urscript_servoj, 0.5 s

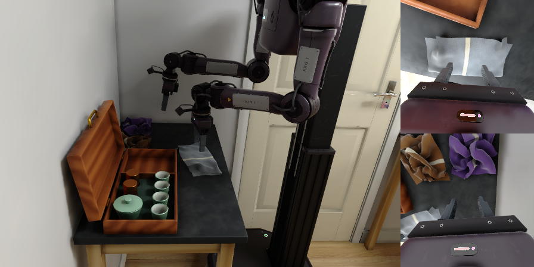R joints -1 -2 8 97 9 -86 -16, 478 -275 132, 17 0 -99, 0 -100 0, 50. L joints -3 2 -44 89 2 -86 52, 335 -23 68, 0 0 -100, 19 -98 0, 69. Torso joints 944. Base. Camera 454 1040 600, -10 -90 -41, -99 8 6
servoj([-0.0153, -0.0392, 0.1316, 1.6900, 0.1512, -1.4965, -0.2831]) # right
rq_move(139) # right
servoj([-0.0443, 0.0375, -0.7594, 1.5574, 0.0430, -1.4962, 0.9118]) # left
rq_move(96) # left
set_torso([0.944])
set_base([0.000, 0.000, 0.0000])

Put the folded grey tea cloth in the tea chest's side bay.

servoj([-0.0156, -0.0390, 0.1306, 1.6907, 0.1516, -1.4968, -0.2825]) # right
servoj([-0.0298, 0.0178, -0.7495, 1.4326, 0.0417, -1.3954, 0.9033]) # left
set_base([0.000, 0.000, 0.0001])
